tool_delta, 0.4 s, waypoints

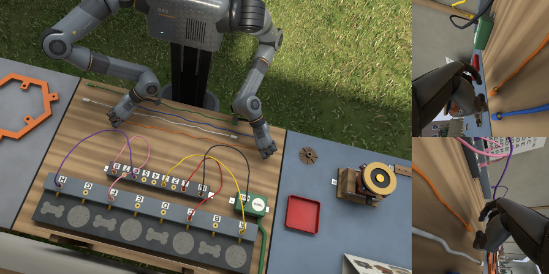R -278 1198 561, -65 75 11, -36 -18 -92, 11, tips 17 27 108, 26 66 108, 6 44 75, -13 40 67. L 378 1194 434, 64 76 -13, 0 17 99, 11, tips 17 -27 108, 26 -65 109, 6 -44 75, -13 -40 67. Base. Camera 1236, 8 92 37, 100 -9 0

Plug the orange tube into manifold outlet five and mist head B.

R521497524496485499500t500500500i500500500m500500499r500500500 L520505529503486503501t500500499i500500500m500501500r500500499 B500500500
